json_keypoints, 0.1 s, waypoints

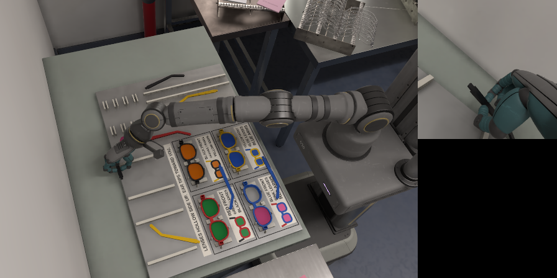R 729 -135 34, 11 12 -99, 99 -1 11, 1, tips 15 28 90, 16 47 91, 5 36 57. Base. Camera 755 419 1088, -25 -46 -85, -93 35 9
{"arm": {"points": [715.6, -149.8, 152.3, 718.3, -134.7, 32.8, 739.5, -134.9, 35.1], "thumb": [15.0, 27.6, 90.0], "index": [15.6, 46.6, 90.9], "middle": [5.0, 36.5, 57.4]}, "base": [0.0, 0.0, 0.000]}

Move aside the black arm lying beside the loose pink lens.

{"arm": {"points": [722.2, -148.1, 165.5, 725.6, -132.9, 46.1, 745.5, -133.1, 48.3], "thumb": [15.3, 29.3, 89.3], "index": [16.3, 45.3, 90.0], "middle": [5.0, 37.5, 55.6]}, "base": [0.1, -0.1, 0.000]}
